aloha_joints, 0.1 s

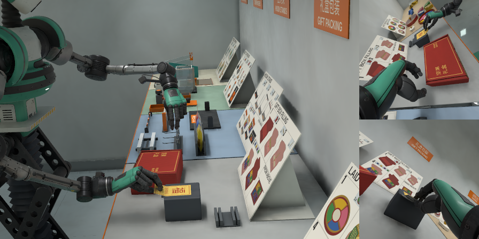R joints 4 47 -52 92 88 50 -43, 474 -220 85, 83 6 -55, 55 4 84, 0, tips 15 42 124, 24 54 126, 6 54 125, -10 43 56, -22 42 51. L joints 43 48 -46 88 87 -66 -49, 494 194 172, 0 0 -100, -33 94 0, 36, tips 15 -21 124, 23 -72 125, 7 -72 126, -10 -40 66, -21 -39 60. Torso joints 406. Base. Camera 676 -1645 697, -8 96 -26, 100 7 -6
[0.743, 0.838, -0.810, 1.532, 1.520, -1.158, -0.847, 0.37, 0.015, -0.021, 0.124, 0.023, -0.072, 0.125, 0.007, -0.072, 0.126, -0.010, -0.040, 0.066, -0.021, -0.039, 0.060, 0.067, 0.812, -0.914, 1.607, 1.527, 0.867, -0.754, 0.00, 0.015, 0.042, 0.124, 0.024, 0.054, 0.126, 0.006, 0.054, 0.125, -0.010, 0.043, 0.056, -0.022, 0.042, 0.051, 0.406, 0.000, 0.000, 0.000]

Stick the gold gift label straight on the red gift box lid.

[0.742, 0.841, -0.810, 1.536, 1.520, -1.158, -0.845, 0.37, 0.015, -0.022, 0.124, 0.023, -0.072, 0.125, 0.007, -0.072, 0.125, -0.010, -0.040, 0.066, -0.021, -0.039, 0.060, 0.053, 0.867, -0.894, 1.707, 1.600, 0.856, -0.824, 0.00, 0.016, 0.053, 0.121, 0.022, 0.044, 0.122, 0.005, 0.050, 0.123, -0.010, 0.043, 0.056, -0.021, 0.041, 0.052, 0.406, 0.000, 0.000, 0.000]
